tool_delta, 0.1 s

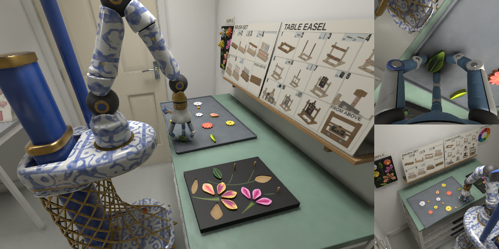R -45 449 686, 0 100 -1, 90 0 44, 45, tips 0 -31 146, 26 15 147, -27 15 147. Base. Camera 470, -3 49 87, 100 6 0

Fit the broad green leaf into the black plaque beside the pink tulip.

R500500500500500500494t500504500i496498500m504497500 B500500500
